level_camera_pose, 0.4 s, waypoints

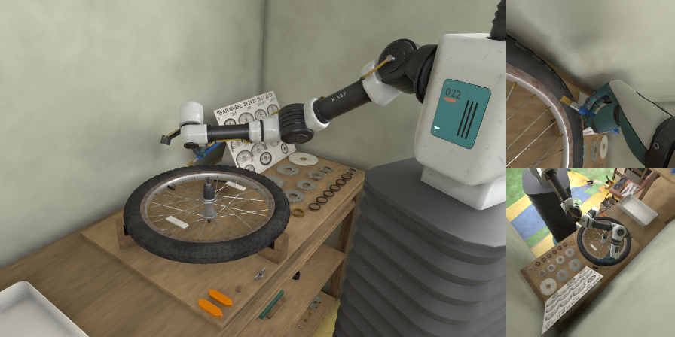R -160 525 1150, 40 88 26, -54 0 84, 8, tips 16 33 124, 25 56 125, 5 57 125, -10 42 56, -22 42 51. Base. Camera 1477, 2 45 89, 100 -4 0
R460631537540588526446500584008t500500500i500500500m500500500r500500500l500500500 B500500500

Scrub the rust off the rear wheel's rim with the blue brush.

R459634537540588526446500584000t503523491i496487495m500489495l501499501
